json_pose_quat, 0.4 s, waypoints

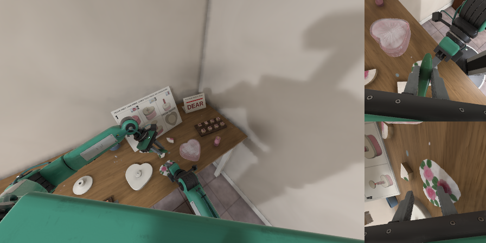R 428 127 34, 51 59 -63, -41 -48 -78, 44. L 456 163 180, -7 -61 -79, -99 13 -1, 21. Base. Camera 131 11 780, 67 8 -74, 12 -99 0
{"right": {"position": [0.428, 0.127, 0.034], "rotation": [0.402, -0.846, 0.317, -0.150], "gripper": 0.044}, "left": {"position": [0.456, 0.163, 0.180], "rotation": [0.239, 0.623, -0.713, 0.216], "gripper": 0.021}, "base": [0.000, 0.000, 0.000]}

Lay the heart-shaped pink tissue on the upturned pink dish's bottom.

{"left": {"position": [0.456, 0.164, 0.180], "gripper": 0.000}}
